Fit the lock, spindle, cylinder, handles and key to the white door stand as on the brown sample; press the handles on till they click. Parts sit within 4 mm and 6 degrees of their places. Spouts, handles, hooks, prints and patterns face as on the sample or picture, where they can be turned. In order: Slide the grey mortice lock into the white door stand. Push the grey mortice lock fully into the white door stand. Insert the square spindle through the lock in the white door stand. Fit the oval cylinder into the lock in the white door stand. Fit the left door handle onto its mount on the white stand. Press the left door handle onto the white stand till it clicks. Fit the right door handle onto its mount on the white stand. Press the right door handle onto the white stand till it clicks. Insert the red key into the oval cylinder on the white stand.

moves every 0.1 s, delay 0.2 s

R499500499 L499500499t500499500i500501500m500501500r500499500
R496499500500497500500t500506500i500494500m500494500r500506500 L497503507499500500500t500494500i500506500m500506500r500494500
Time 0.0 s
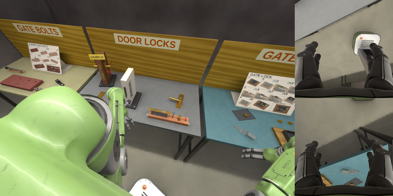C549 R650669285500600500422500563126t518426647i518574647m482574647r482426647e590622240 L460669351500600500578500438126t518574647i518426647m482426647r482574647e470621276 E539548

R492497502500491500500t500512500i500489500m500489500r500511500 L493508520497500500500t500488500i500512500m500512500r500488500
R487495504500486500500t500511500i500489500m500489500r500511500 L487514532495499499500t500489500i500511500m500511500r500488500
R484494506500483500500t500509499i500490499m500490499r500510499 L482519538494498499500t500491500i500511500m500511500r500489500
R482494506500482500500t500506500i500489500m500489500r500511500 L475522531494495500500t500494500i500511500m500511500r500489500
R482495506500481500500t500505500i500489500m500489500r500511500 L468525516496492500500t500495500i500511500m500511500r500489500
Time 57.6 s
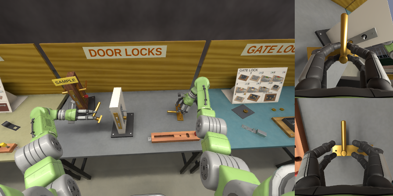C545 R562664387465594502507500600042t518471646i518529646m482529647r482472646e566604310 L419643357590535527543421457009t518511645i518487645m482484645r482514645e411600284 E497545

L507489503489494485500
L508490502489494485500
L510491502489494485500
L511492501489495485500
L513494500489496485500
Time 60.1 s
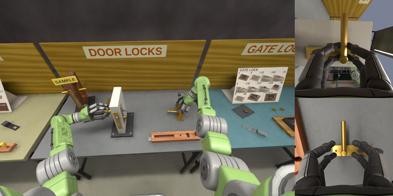C545 R562663387465594502507500600042t518471646i518529646m482529647r482472646e566602310 L440633360593499537499400500008t518511645i518487645m482484645r482514645e425612277 E497545

L502500499500500500500t500478488i500533480m500534482r500468482
Lt500499500i500501500m500501500r500499500
Lt500501500i500499500m500499500r500501500e501503499
Lt500501500i500499500m500499500
L503500499t500501500i500499500m500499500r500501500
Lt500502500i500499500m500499500r500501500
Li500498500m500498500r500502500
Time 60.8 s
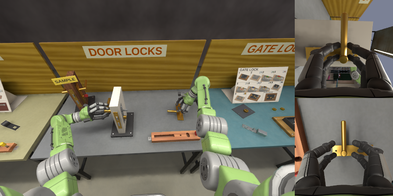C545 R562663387465594502507500600042t518471646i518529646m482529647r482472646e566602311 L440633360593499537499400500014t518514646i518484646m482481646r482517646e425612276 E497545

hold
hold
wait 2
Lt500502500i500498500m500501500r500501500
Lt500503500i500497500
Lt500504500r500502500
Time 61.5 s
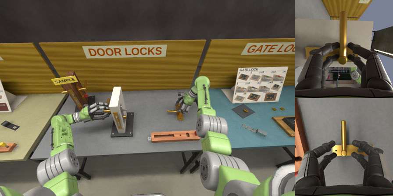C545 R562663387465594502507500600042t518471646i518529646m482529647r482472646e566602311 L441633360593499537499400500018t518516646i518482646m482479646r482519646e425612276 E497545

Re500499500 L500500499500500498500e500505500
L501501499500500493500
L502502499501499489500
L502503498501499486500
L503503498501499486500
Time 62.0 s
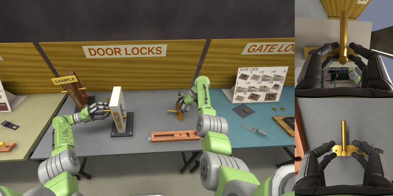C545 R562662387465594502507500600042t518471646i518529646m482529647r482472646e566602311 L441633360593493537492400500025t518521646i518480646m482480646r482521646e425613277 E497545

L504502499501499488500
L506501500500499492500m500500501
L509499500500500496500
L512498501m500499501
L516497501
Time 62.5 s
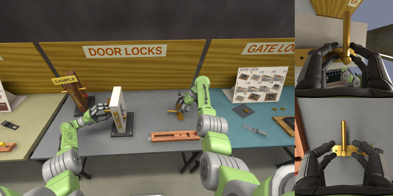C545 R562662387465594502507500600042t518471646i518529646m482529647r482472646e566602311 L442633360589474539473404499025t518521646i518480646m482480646r482521646e425616278 E497545

L518496501
L521495502i500502500m500497503r500498500
L521494502t500491498i500513496m500507501r500486496
L519494501t500483494i500524490m500517497r500475490
L518494501500499499500t500480492i500527487m500522494r500470486
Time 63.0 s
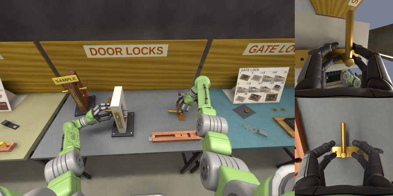C545 R563662387466594502507500600042t518471646i518529646m482529647r482472646e568601310 L447634361589475538473404499024t518520646i518481646m482485640r482521646e429617277 E497545

Lt500489495i500511495m500514498r500479491
L518495501t500495498i500496503m500509502r500485495
L516495500499498500500t500486493i500508496m500522495r500472486
L513495500499498505500t500472483i500526480m500539480r500455469
L510495499498499509500t500466476i500534469m500546469r500448457
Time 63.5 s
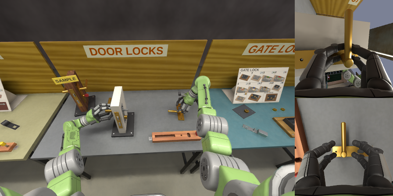C545 R563662387466594502507500600042t518471646i518529646m482529647r482472646e568601310 L447633361590476537475403498000t518514644i518498640m482485639r482518645e429617277 E497545

L505495498498499512500i500532470m500547469
L502496497498498513500m500548468r500450460
L500497497499498512500t500472479m500548467
L500497497500498509500m500548465r500451461
Lm500548463
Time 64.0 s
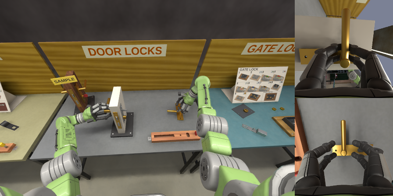C545 R562662387465594502507500600042t518471646i518529646m482529647r482472646e566602310 L444633360593494537494400500000t519507642i518498639m482485641r482515643e427614275 E497545

L500498497i500535469r500451462
L498498497
L497498497m500549462
hold
hold
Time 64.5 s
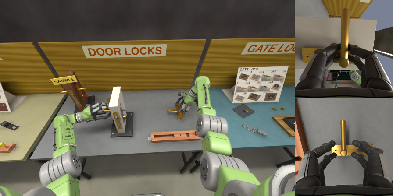C545 R562663387465594502507500600042t518471646i518529646m482529647r482472646e566602310 L444633360593499537498400501000t519507641i518498639m482485642r482515643e427613275 E497545

R500509497501501499500t500502500i500498500m500497500r500502500 Lt500479486i500529478m500540474r500460475
R500520496t500504500i500495500m500495500r500504500 L497498496t500492496i500511494m500516494r500484494
R500525497t500504500m500495500r500504500 Lt500501500i500501500m500500501r500500501
R500521498t500504500i500495500m500495500r500504500 Lt500501500i500499500m500499500r500501500
R500513498t500504500i500495500m500495500r500504500 Lt500501500i500500499m500499500r500501500
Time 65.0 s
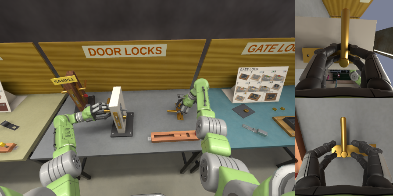C545 R562668386466594503508500600036t518474646i518526646m482525647r482474646e566604309 L444633360593499537498400501000t519508642i518497641m482484643r482516643e427613275 E497545

Rt500504500i500495500m500495500r500504500 Lt500502499i500500498m500500499r500501499
Rt500504500i500495500m500495500r500504500 Lt500507501i500494499m500496500r500506500
Rt500504500i500495500m500495500r500504500 L498500499t500516503i500480502m500486502r500513502
Rt500504500i500495500m500499500r500504500 Lt500517504i500475504m500484503
Rt500504500i500495500r500504500 Lt500513503m500490502r500508502
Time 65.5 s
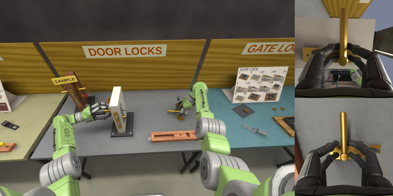C545 R562673387466594503508500600021t518481646i518518646m482519647r482480646e566606310 L443632360592499538499400500015t519517643i518486643m482476644r482522644e427614274 E497545

Rt500504500i500495500r500504500 Li500492502m500498501
Rt500504500i500500501r500499500 L499500499t500503501i500499501m500502500
Rt500499500i500499500m500499500r500501500 L489500498m500503500
Rt500516493i500474488m500474489r500525489 L477500498t500501500m500502500
Rt500531481i500454468m500454470r500545471 L467500498t500501500
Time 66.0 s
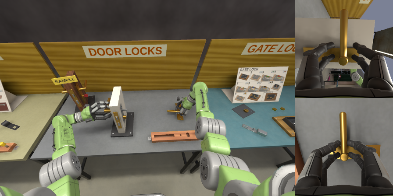C545 R562673387466594503508500600014t518485647i518516647m482519647r482482647e566606310 L443632360592500539500400500046t519530647i518468646m482468646r482530646e427614274 E497545

Rt500541469i500447449m500446451r500554452 L464500498
Ri500448450m500447453 L463500497
Rt500539471i500448451r500552454 L464499496
L469499497
L476499498
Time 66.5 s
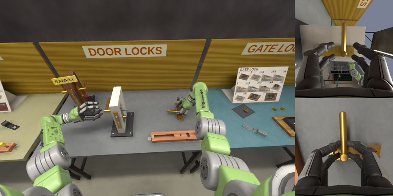C545 R562673387466594503508500600009t518488645i518512646m482515646r482485645e566606310 L425632359592499539499400500046t519531647i518469647m482469646r482530646e417609279 E497545

L486500498
hold
hold
L501499499
hold
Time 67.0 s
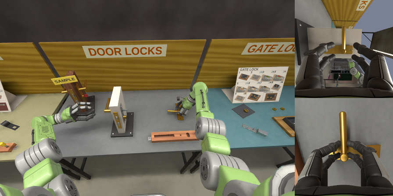C545 R562673387466594503508500600009t518488645i518512646m482515646r482485645e566606310 L416632359592499539500400500046t519531647i518469647m482469646r482530646e409605283 E497545

hold
hold
R501498499
hold
hold
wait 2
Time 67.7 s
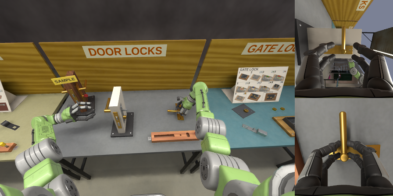C545 R562673387466594503508500600009t518488645i518512646m482515646r482485645e566606310 L416632359592500539500400500046t519531647i518469647m482469646r482530646e409605283 E497545

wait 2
R500488499500501501500
R500477498499503502500
R497474497498507505500
R491477495496510509500
R484481493494513512500
R479483492493513512500
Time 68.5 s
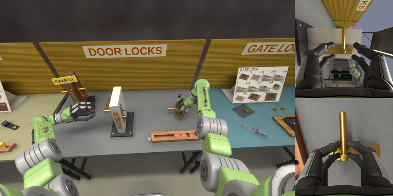C545 R561666386463593503513502599009t518488645i518512646m482515646r482485645e566603309 L416632359592500539500400500046t519531647i518469647m482469646r482530646e409605283 E497545

R475486490493513512500
R473486490492512513500
R472488490492512513500
R472489491491511513500
R472491491491511513500
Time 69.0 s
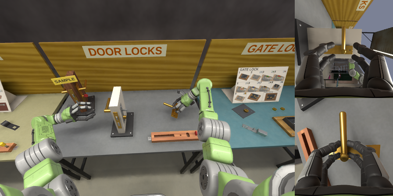C545 R549657382445583503533519593009t518488645i518512646m482515646r482485645e566601305 L416632359592500539500400500046t519531647i518469647m482469646r482530646e409605283 E497545

R472491491491510513500e495507492
R472491490490510513500e494512491
R473491491490510513500e494510491
R474491491490510513500e494507490
R474491491490510513500
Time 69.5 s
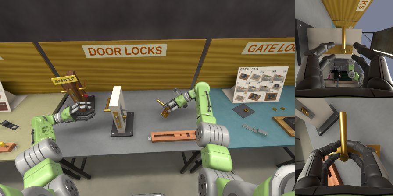C545 R534651378428569503544542579009t518488645i518512646m482516646r482485645e563603301 L416632359592500539500400500046t519531647i518469647m482469646r482530646e409605282 E497545

R474491490490509513500
R474491490490509513500
R475491490489509513500
R475490490489508513500
R476489490489508513500
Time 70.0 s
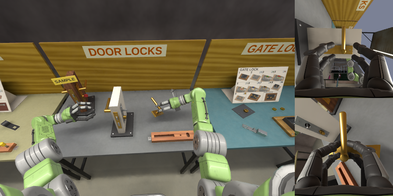C545 R519647374414551506544566561009t518488645i518512646m482516646r482485645e560607294 L416632359592500539500400500046t519531647i518469647m482469646r482530646e409605283 E497545

R476489490489509513500
R477489490489508513500
R477489489489508514500
R478489490489508514500
R477489490489508513500t500538472i500448450r500552455
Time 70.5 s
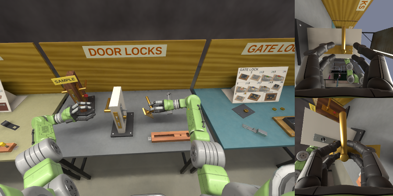C545 R506641369406532511534586539009t518488645i518512646m482516646r482485645e556610286 L416632359592500539500400500046t519531647i518469647m482469646r482530646e409605283 E497545

R477489490489507513500
R477490490489507514500
R479492492489508514500
R480494493489507513500
R483497494491506511500
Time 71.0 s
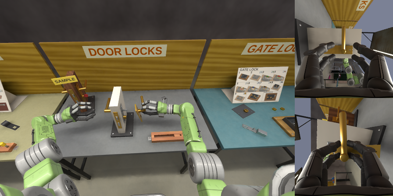C545 R493635365403512520516597516009t518488645i518512646m482516646r482485645e552614276 L416632359592500539500400500046t519531647i518469647m482469646r482530646e409605283 E497545

R487499496493505509500
R493500498496503506500
hold
R500499499
hold
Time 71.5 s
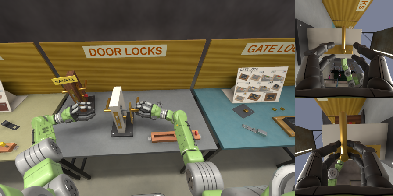C545 R485633363404499530499600500009t518488645i518512646m482516646r482485645e549616270 L416632359592500539500400500046t519531647i518469647m482469646r482530646e409605283 E497545

R500499498
R496499498500499500500
R491498498499498499500
R490498499
R491499499
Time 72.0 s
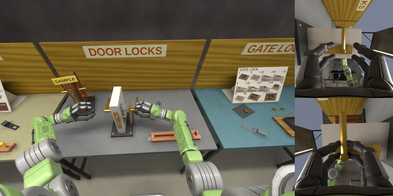C545 R484633363404499529499600500009t518488645i518512646m482516646r482485645e549616270 L416632359592500539500400500046t519531647i518469647m482469646r482530646e409605283 E497545

R489499498
R487498497
R486499497
R487499498
R490499499
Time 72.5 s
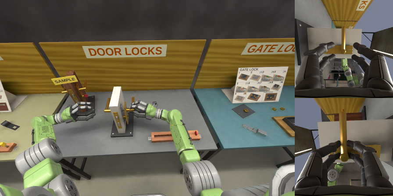C545 R477632362404500528500600499009t518488645i518512646m482516646r482485645e547616270 L416632359592500539500400500046t519531647i518469647m482469646r482530646e409605283 E497545

R493499499
R497499498
hold
hold
hold
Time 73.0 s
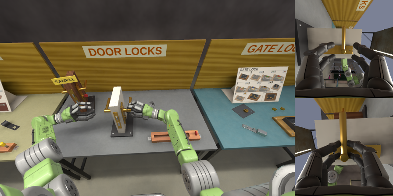C545 R473632362404500528500600499008t518488645i518512646m482516646r482485645e546616270 L416632359592500539500400500046t519531647i518469647m482469646r482530646e408605283 E497545

R499500499t500521489i500467480m500467482r500532483
R498500499t500499500i500499500m500499500r500501500
Ri500501500m500501500r500499500
Rt500499500
Rt500499500i500500499m500500499r500499500
Rt500498500i500501500m500501500r500498500
Rt500497500i500502500m500501500r500497500
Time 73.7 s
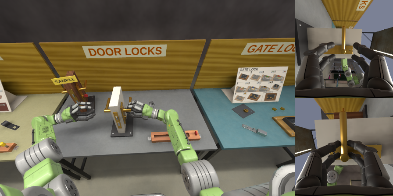C545 R473632362404500528500600499014t518486645i518515646m482519646r482483646e546616270 L416632359592500539500400500046t519531647i518469647m482469646r482530646e408605283 E497545

Rt500498500m500501500r500498500
Rr500499500
Rr500501500
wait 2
Rt500498500i500503500r500499500
Rt500497501r500498501
R501500498500500502500i500503500
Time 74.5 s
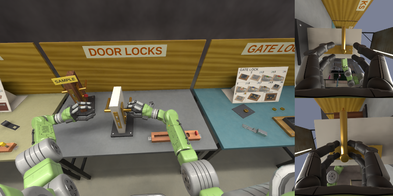C545 R473632362404500528500600499018t518483645i518517646m482520646r482482646e546616271 L416632359592500539500400500046t519531647i518469647m482469646r482530646e409605283 E497545

R500501498500500507500t500498501
R499502498500500512500r500499500
R498503499500501515500
R498503499500501514500
R497502498500500512500
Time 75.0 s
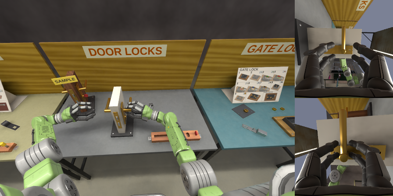C545 R472632362405489528488599499025t518480646i518521646m482520646r482480647e546618271 L416632359592500539500400500046t519531647i518469647m482469646r482530646e409605283 E497545

R495501499500500508500
R492500499500500504500
R489498499m500502501
R486496500
R483495500m500505504
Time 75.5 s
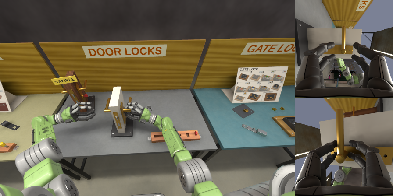C545 R470633362408475529473596498025t518480646i518521646m482518644r482479646e543622274 L416632359592500539500400500046t519531647i518469647m482469646r482530646e408605283 E497545

R481494500
R480493500m500509507
Rm500511509
Rt500502500i500498500m500511508r500504499
Rt500508497i500490497m500501504r500512496
